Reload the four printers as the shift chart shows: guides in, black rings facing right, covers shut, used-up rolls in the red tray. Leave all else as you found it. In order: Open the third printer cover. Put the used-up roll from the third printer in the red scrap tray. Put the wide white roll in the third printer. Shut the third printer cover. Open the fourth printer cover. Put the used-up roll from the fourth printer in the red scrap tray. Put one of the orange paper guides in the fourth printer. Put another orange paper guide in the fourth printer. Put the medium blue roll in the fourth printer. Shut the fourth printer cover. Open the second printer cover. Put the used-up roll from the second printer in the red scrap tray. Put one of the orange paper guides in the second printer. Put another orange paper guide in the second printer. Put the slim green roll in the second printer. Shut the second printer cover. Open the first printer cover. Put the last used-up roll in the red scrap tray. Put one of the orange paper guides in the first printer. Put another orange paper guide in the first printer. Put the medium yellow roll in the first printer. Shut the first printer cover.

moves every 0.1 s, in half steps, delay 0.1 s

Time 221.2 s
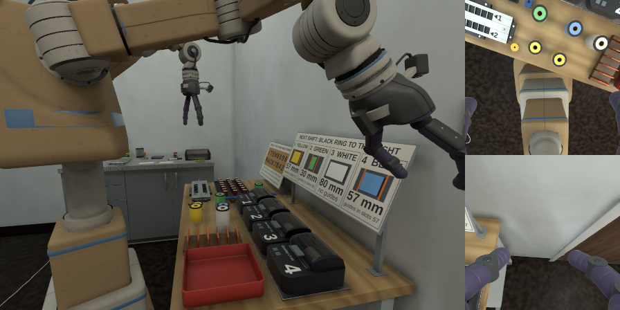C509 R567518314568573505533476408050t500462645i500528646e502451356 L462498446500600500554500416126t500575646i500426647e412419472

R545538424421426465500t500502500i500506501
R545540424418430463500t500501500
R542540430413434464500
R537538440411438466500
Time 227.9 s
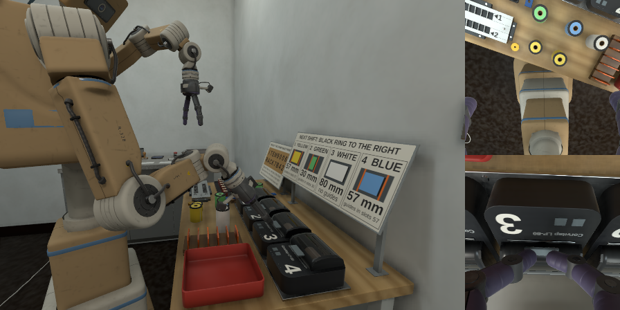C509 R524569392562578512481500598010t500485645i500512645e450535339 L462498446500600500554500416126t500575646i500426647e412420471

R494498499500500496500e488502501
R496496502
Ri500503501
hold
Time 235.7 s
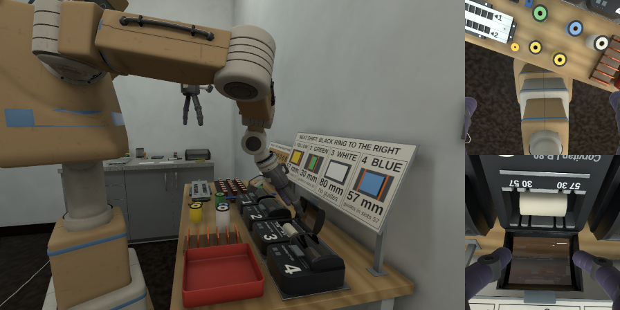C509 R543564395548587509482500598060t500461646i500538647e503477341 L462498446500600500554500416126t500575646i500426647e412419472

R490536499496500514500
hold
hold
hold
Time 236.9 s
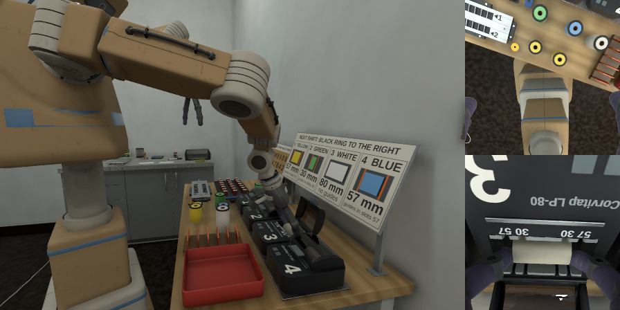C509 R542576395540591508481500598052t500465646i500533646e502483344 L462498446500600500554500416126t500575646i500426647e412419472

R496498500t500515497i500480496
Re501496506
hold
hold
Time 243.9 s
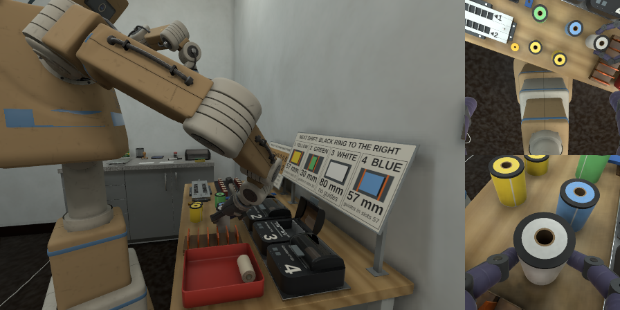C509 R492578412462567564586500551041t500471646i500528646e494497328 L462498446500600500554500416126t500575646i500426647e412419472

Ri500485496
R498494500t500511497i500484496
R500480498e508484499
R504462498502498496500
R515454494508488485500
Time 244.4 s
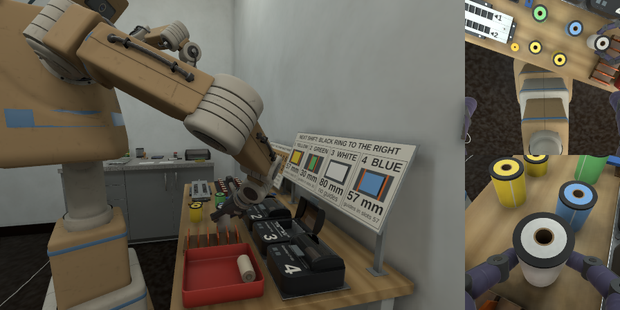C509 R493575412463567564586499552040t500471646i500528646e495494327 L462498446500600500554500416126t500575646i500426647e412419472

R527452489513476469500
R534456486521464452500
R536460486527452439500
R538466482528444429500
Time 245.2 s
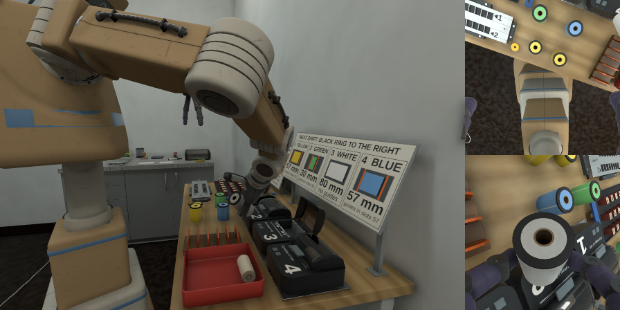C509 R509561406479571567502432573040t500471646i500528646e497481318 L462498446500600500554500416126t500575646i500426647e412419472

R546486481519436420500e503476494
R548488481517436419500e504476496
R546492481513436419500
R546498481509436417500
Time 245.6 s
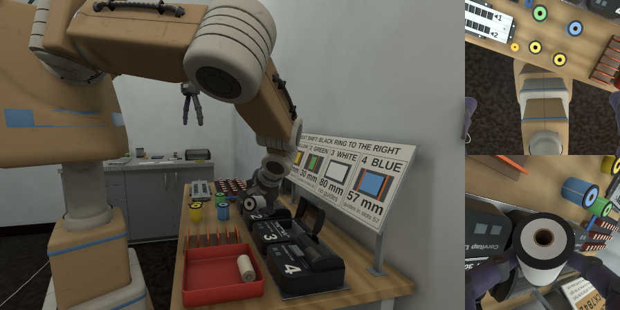C509 R519560402488572568443439554040t500471646i500528646e497477316 L462499446500600500554500416126t500575646i500426647e412419472

R547502479509436417500
R546506481505438418500
R547510479503438418500
R544514481500442426500
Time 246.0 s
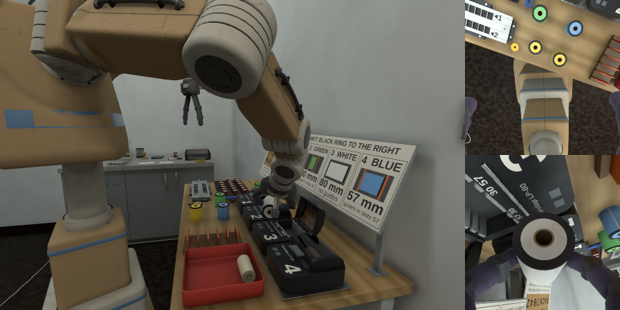C509 R531562397501572569401492509040t500471646i500528646e498476316 L462498446500600500554500416126t500575646i500426647e412419472

R542518483499452437500
R536520486499466454500
R530520485499480472500
R517512492498492486500
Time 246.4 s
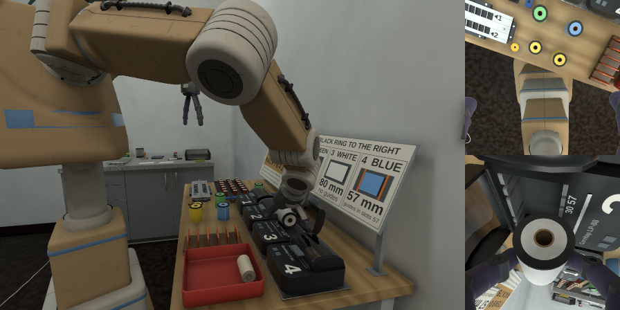C509 R539567394506571570405526482040t500471646i500528646e498478319 L462498446500600500554500416126t500575646i500426647e412419472

R504500498499498494500
hold
hold
hold
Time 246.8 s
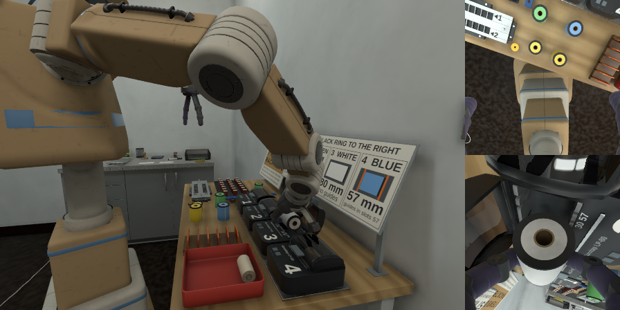C509 R540567394508571570406528481040t500471646i500528646e498479319 L462498446500600500554500416126t500575646i500426647e412419472

R498496500
hold
R498498500502500500500
R500500500
R502502500
R502504500500500502500
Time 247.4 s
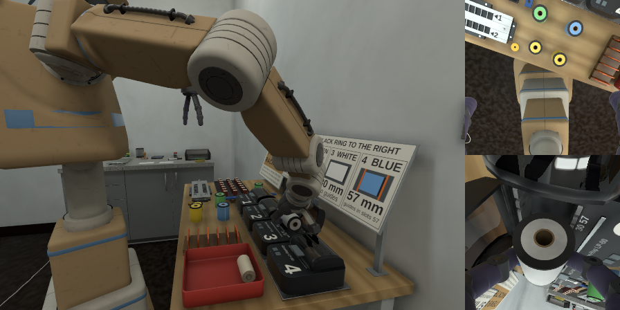C509 R541568393507571570406528482040t500471646i500528646e498480320 L462498446500600500554500416126t500575646i500426647e412419472

R500506502500500504500
R502506502500500504500
R502506500500502504500
R500506500499502506500
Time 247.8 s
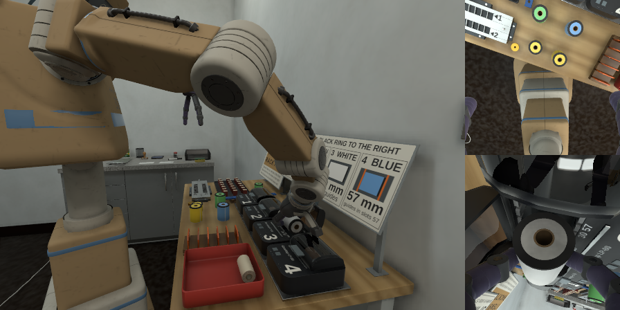C509 R542570394505571570405526481040t500471646i500528646e499481322 L462498446500600500554500416126t500575646i500426647e412419472

R500506502497500508500
R500504502497500506500t500506499i500492499
R498504502t500501500i500499500
R496502500t500498500i500502500
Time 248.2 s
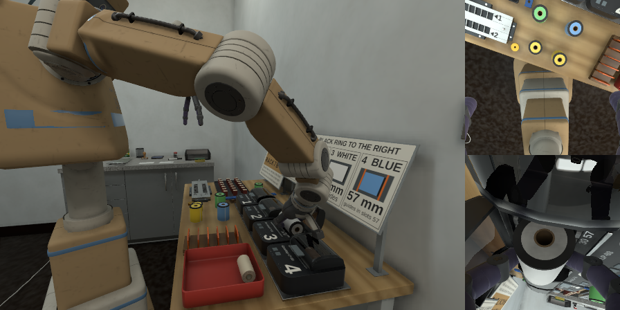C509 R542572394502572569404521482041t500471646i500529647e499483325 L462498446500600500554500416126t500575646i500426647e412419472

R496498500500500500500t500497500
Ri500502500
R498498500t500500499
Rt500501500
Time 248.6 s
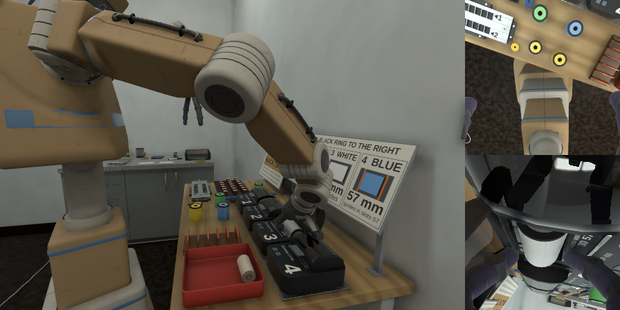C509 R542572394502572569404521482044t500468646i500529646e499483325 L462498446500600500554500416126t500575646i500426647e412419472

Ri500502500
Ri500502500
hold
hold
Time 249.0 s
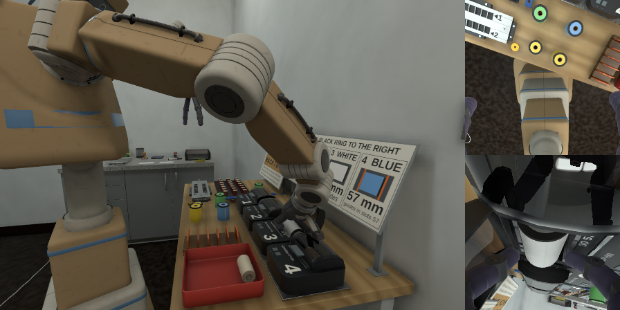C509 R543572394502572569404521482044t500469646i500530646e499483325 L462498446500600500554500416126t500575646i500426647e412420472

R496494500
R492480499i500503501
R488462499498506502500t500505500i500496501
R490450501491522509500t500511500i500489500
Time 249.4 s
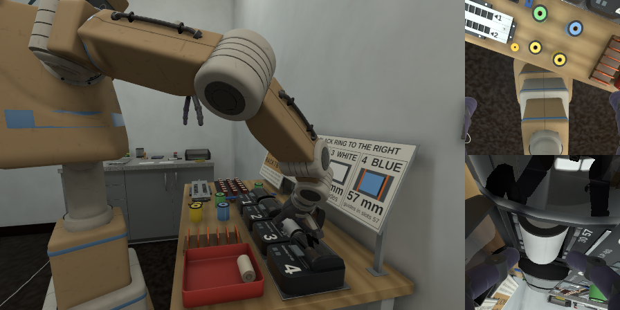C509 R542569394503572569403520483044t500470646i500531647e499480323 L462498446500600500554500416126t500575646i500426647e412420472

R496444504484542516500t500511500i500488500e504448482
R503446506479562522500t500501500i500498499
R511450509479576524500t500504499i500493498
R517456510481584522500t500503500i500495500
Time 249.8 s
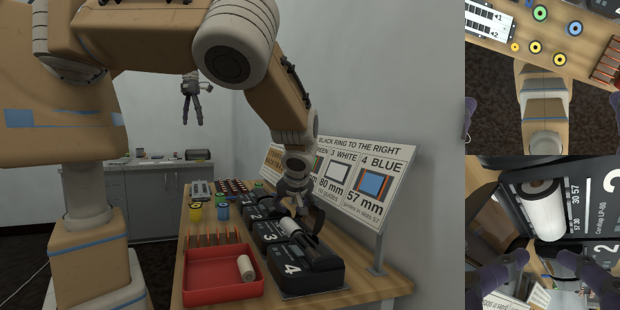C509 R543559394518582555403506523028t500478646i500522646e500471319 L462498446500600500554500416126t500575646i500426647e412419472

R523458513486586517500t500504499i500494499
R529464513491588511500t500506498i500491497
R530468515495590506500t500501501i500499501e518486572
R534476516500592500500t500502500i500497500e517490582
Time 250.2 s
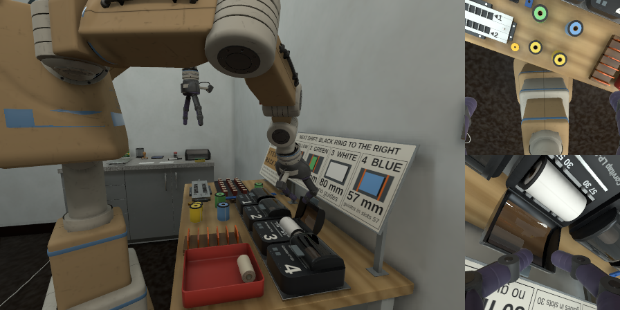C509 R550552396537587532434501575013t500484644i500514644e502467328 L462498446500600500554500416126t500575646i500426647e412419472

R538480516503586492500t500504499i500493498
R537488514503568490500t500499501i500502501
R535494512503546492500
R535506510502524496500
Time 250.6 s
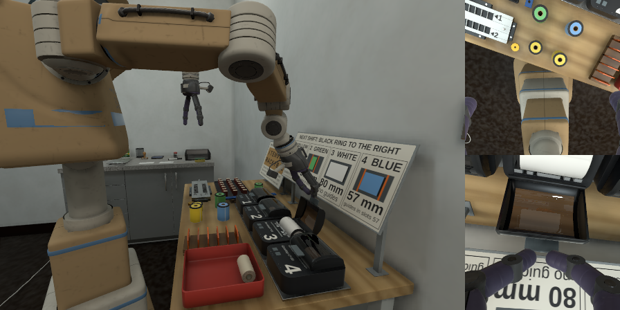C509 R559550398552585512477501597013t500484646i500514646e504468343 L462498446500600500554500416126t500575646i500426647e412419472

R529518507
R510522503
R488520499500500500500
R456502493500500504500
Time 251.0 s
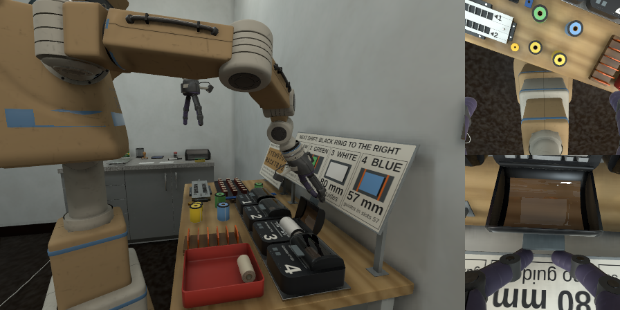C509 R562554398552585510481500598017t500483646i500517646e504471346 L462498446500600500554500416126t500575646i500426647e412419472

R433486489499500506500
R421484485499500506500
R415496485497500508500
R417514485497500510500t500500499e499504490
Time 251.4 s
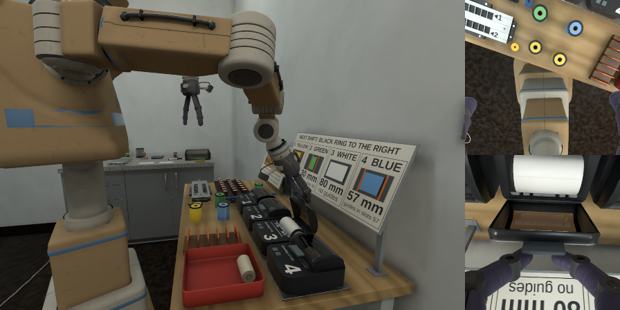C509 R547553396549587510481500598018t500482646i500517647e504470340 L462498446500600500554500416126t500575646i500426647e412419472

R423528487499500508500e498508496
R431540488499500508500
R443546490497500508500
R458538493497500506500
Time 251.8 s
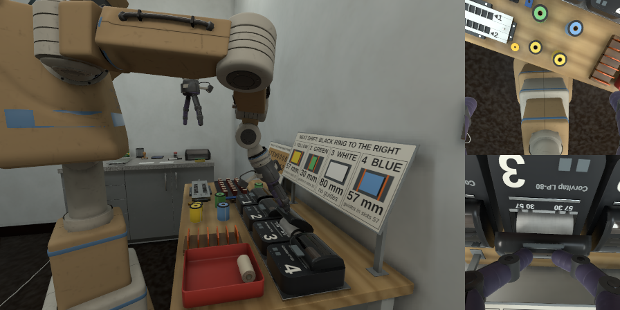C509 R533562393544589509481500598018t500482645i500517647e503473339 L462498446500600500554500416126t500575646i500426647e412419472

R476524497500500504500
R486518498
R490514499500500502500
R490514499
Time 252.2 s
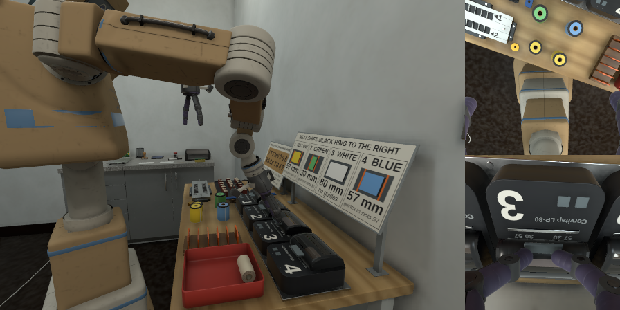C509 R530566392542590508481500598018t500482645i500517647e503475340 L462498446500600500554500416126t500575646i500426647e412419472

R490512499500500502500
R494506499
R496500500
hold
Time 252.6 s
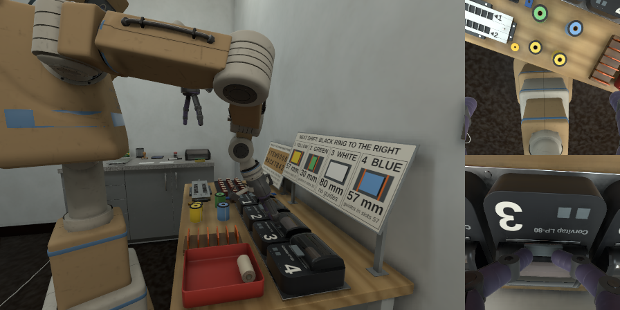C509 R529569392541591508481500598018t500482645i500516646e503477340 L462498446500600500554500416126t500575646i500426647e412419472

hold
R485488488500500498500
R475478469501500494500t500500501
R483478432502500484500
R495488397505500476500
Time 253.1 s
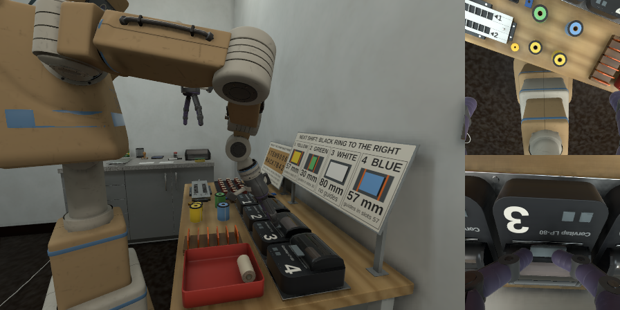C509 R527566388544589509481500598018t500482646i500517647e502476332 L462498446500600500554500416126t500575646i500426647e412419472

R505502380505500472500e462500367
R511512382505500472500e445504365
R514522413504502478500e449514400
R513528451502502486500e467522450
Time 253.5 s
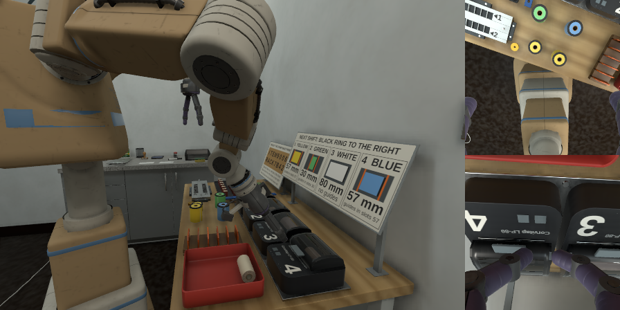C509 R529568364559580511481500598018t500482646i500517647e493477307 L462498446500600500554500416126t500575646i500426647e412420472

R514526483501500492500e489518489
R512520499
R508512503
hold
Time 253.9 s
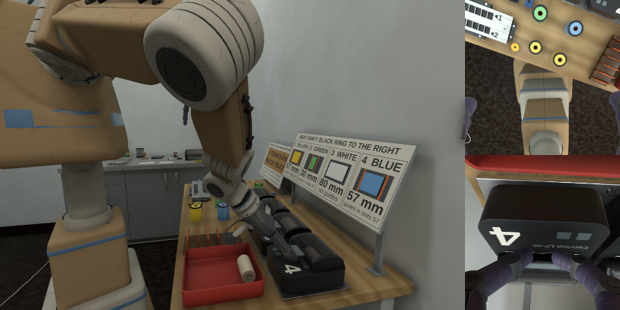C509 R532573361563577511482501598018t500482646i500517647e492480306 L462499446500600500554500416126t500575646i500426647e412420472

hold
hold
R504476502502498500500t500499500
R512452503
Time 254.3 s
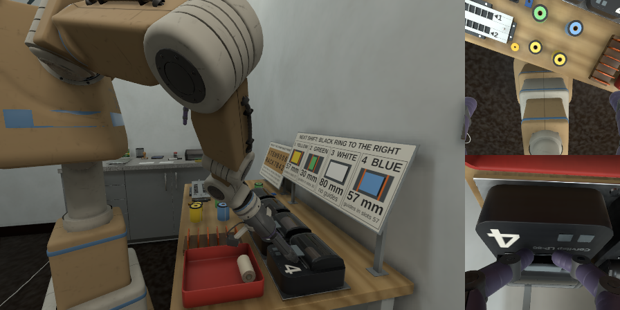C509 R532573360563577511482501598017t500483646i500517647e491480306 L462498446500600500554500416126t500575646i500426647e412420472

R527434507
R539430510
R553436512
R565444513
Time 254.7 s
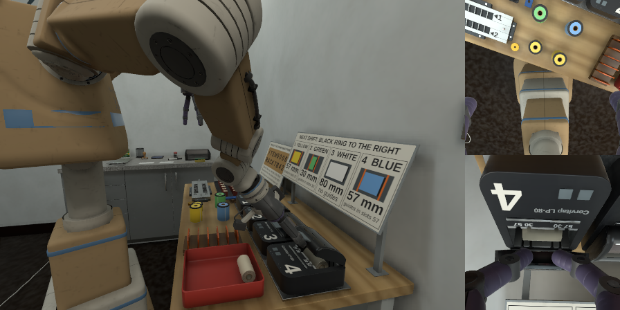C509 R537563362563576513481499598018t500482646i500517647e491475304 L462498446500600500554500416126t500575646i500426647e412420472

R573456516
R571468516t500495500i500505500e521486532
R569482516t500493500
R561494513t500493500
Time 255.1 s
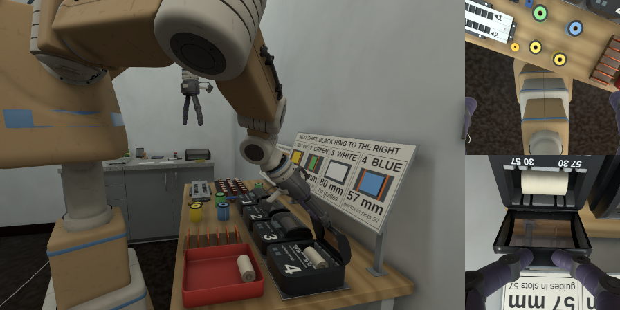C509 R552554364563577513481499598019t500482646i500517647e494472307 L462498446500600500554500416126t500575646i500426647e412419472

R547500509t500495500
R530502505t500498500
R512498503t500501500
R502496502t500502500
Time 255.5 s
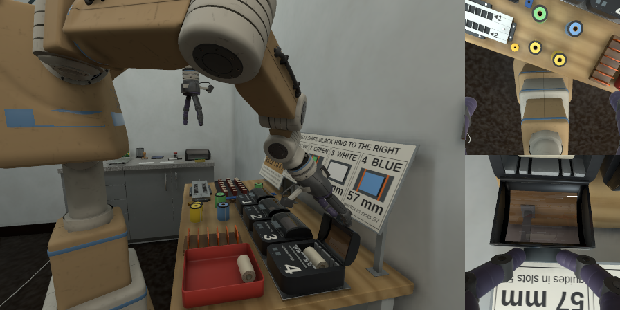C509 R563554366563577512481500598030t500475646i500522647e497472313 L462498446500600500554500416126t500575646i500426647e412419472

hold
hold
R492486499t500494500i500508500
R486476498498500500500t500485501i500519500
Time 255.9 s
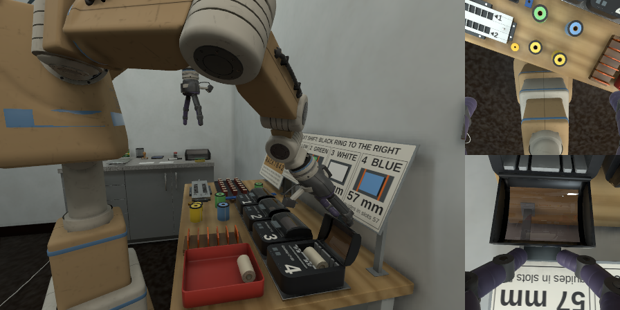C509 R563553366563577513481500598030t500476646i500523647e497472313 L462498446500600500554500416126t500575646i500426647e412419472

R466480496497500506500t500485500i500517500
R449494492497500512500t500490500i500511500
R443520490496500516500i500503500
R449542492496500518500
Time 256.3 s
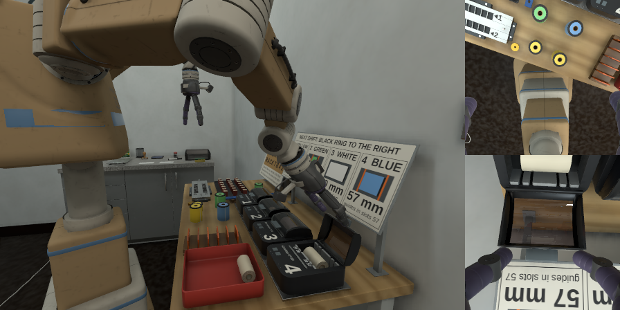C509 R555553365558581511481500598060t500462646i500538647e496471310 L462498446500600500554500416126t500575646i500426647e412419472

R460558494496500522500
R468564494495500524500
R478560498496500522500e512518534
R484552498496500520500e512514534
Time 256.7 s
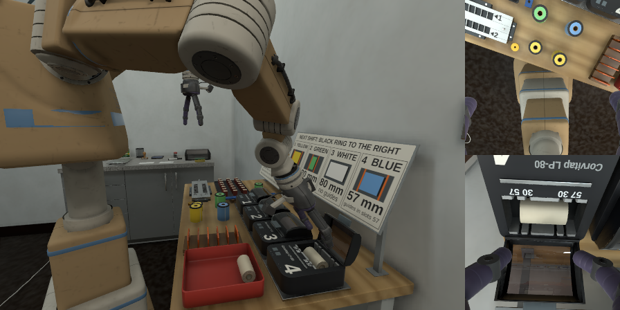C509 R548567364545589508481500598060t500461646i500538647e497474315 L462498446500600500554500416126t500575646i500426647e412419472

R492530499499500512500e508508521
R494508499
hold
hold
